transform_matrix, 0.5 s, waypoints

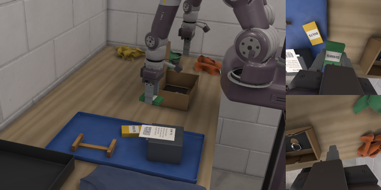R 349 -422 948, 0 0 -100, -2 -100 0, 0. L 385 75 916, 1 1 -100, -10 -99 -1, 49. Base. Camera 115 1182 1476, 24 -87 -44, -95 -29 6
right matrix: 1.000 -0.024 -0.002 0.349 -0.024 -1.000 -0.004 -0.422 -0.002 0.004 -1.000 0.948; gripper: 0.000
left matrix: 0.995 -0.102 0.006 0.385 -0.102 -0.995 0.009 0.075 0.005 -0.010 -1.000 0.916; gripper: 0.049
base: 0.000 0.000 0.000

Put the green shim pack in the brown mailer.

right matrix: 1.000 -0.024 -0.001 0.349 -0.024 -1.000 -0.006 -0.422 -0.001 0.006 -1.000 0.948
left matrix: 0.998 -0.060 -0.001 0.344 -0.060 -0.998 0.008 -0.063 -0.002 -0.008 -1.000 0.916; gripper: 0.045
